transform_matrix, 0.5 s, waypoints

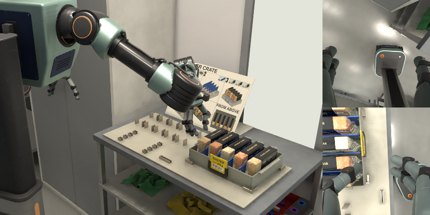R 330 -512 203, -16 -33 -93, -92 39 2, 48, tips 0 -34 145, 12 32 147, -12 32 146. L 524 214 160, -1 0 -100, 0 -100 0, 126, tips 0 75 145, 12 -74 147, -12 -74 147. Base. Camera -911 -841 843, 86 33 -40, 36 -93 1
right matrix: -0.357 -0.920 -0.162 0.330 -0.859 0.392 -0.330 -0.512 0.367 0.022 -0.930 0.203; gripper: 0.048; thumb: 0.000 -0.034 0.145; index: 0.012 0.032 0.147; middle: -0.012 0.032 0.146
left matrix: 1.000 0.001 -0.008 0.524 0.001 -1.000 0.005 0.214 -0.008 -0.005 -1.000 0.160; gripper: 0.126; thumb: 0.000 0.075 0.145; index: 0.012 -0.074 0.147; middle: -0.012 -0.074 0.147
base: 0.000 0.000 0.000

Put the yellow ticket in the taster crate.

right matrix: -0.352 -0.922 -0.161 0.323 -0.841 0.387 -0.379 -0.487 0.412 0.001 -0.911 0.222; gripper: 0.050; index: 0.012 0.032 0.146
left matrix: 1.000 0.001 -0.006 0.524 0.001 -1.000 0.004 0.214 -0.006 -0.004 -1.000 0.160
